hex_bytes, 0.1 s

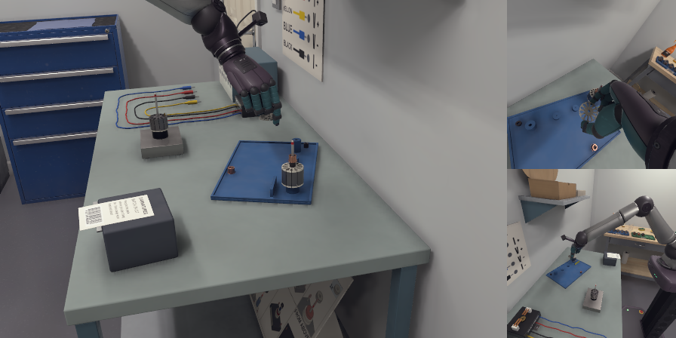R 19 335 978, 21 97 12, 52 -1 -85, 24, tips 15 20 124, 15 74 125, 6 43 71, -10 40 63, -22 39 57. Base. Camera 469, -2 42 91, 100 4 0

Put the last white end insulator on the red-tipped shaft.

7926F17C88417F0733E7B800800800800800800800800800800800800800800800800800800
